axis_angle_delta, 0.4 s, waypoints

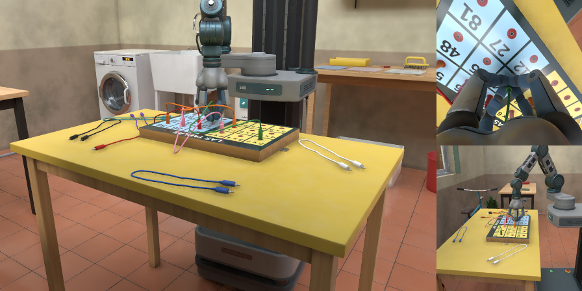R 400 -26 62, 0 0 -100, 11 99 0, 9, tips 0 -12 153, 10 0 153, 0 16 155, -16 0 155. Base. Camera 1471 548 349, -85 -44 -31, -46 89 -1

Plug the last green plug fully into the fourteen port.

position: 0.0 0.1 -0.2; rotation: -0.29 0.92 0.24 0.1; gripper: 0.0; thumb: 0.0 1.7 -1.2; index: -2.8 0.0 -2.2; middle: 0.0 -3.4 -2.6; ring: 3.5 0.0 -2.7
base: 0.0 0.0 0.0
